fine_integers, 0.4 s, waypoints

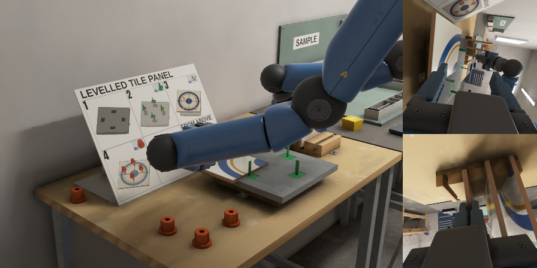R 526 -159 105, 0 -70 -71, 100 -1 0, 9. L 534 237 141, 25 -93 -26, 0 -27 96, 78. Base. Camera -206 1079 579, 64 -69 -34, -74 -68 0
52581,-15885,10519,17715,17619,-7237,893,53437,23740,14102,18279,1747,2378,7779,0,0,0

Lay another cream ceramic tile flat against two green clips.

52926,-14650,18463,20316,18446,-3187,47,53365,23755,14144,18277,1741,2387,7779,9,5,0
